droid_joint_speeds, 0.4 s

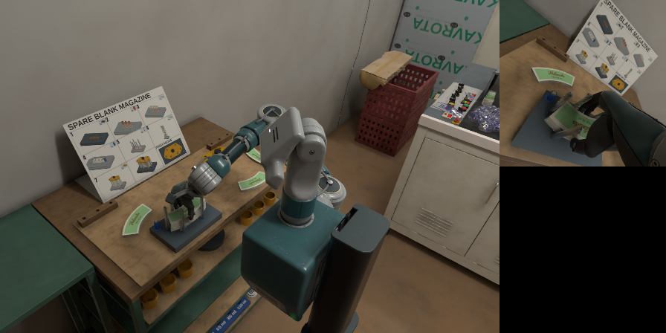R joints 97 33 -98 128 57 -94 104, 454 -24 88, -1 -3 -100, 99 -16 0, 51, tips 14 13 124, 24 77 125, 6 80 125, -10 43 56, -22 42 51. Torso joints 634. Base. Camera -206 537 936, 47 -64 -61, -78 -62 5

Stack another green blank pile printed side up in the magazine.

[0.24, 0.02, 0.27, -0.04, 0.39, -0.14, -0.15, 0.40, 0.000, -0.007, 0.000, 0.000, 0.013, 0.000, 0.000, 0.007, 0.000, 0.000, -0.005, 0.008, -0.002, 0.000, 0.003, 0.000, 0.000, 0.000, 0.000]
